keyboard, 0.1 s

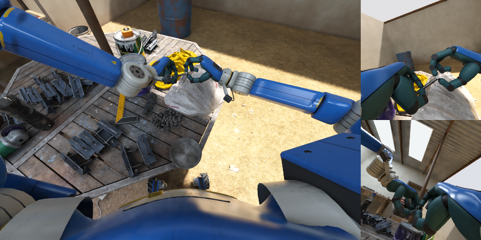R 18 333 424, -89 44 16, -36 -86 35, 4, tips 17 31 107, 19 57 108, 6 43 74. L -15 358 432, 56 78 27, 1 32 -95, 0, tips 17 -37 107, 19 -53 109, 7 -46 62. Camera 636, 0 85 53, 100 0 0

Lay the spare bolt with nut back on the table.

R> x2 thumb 0 2 -1 middle 0 0 -2 L> thumb 0 -1 -1 index 0 1 -1 middle 0 1 1
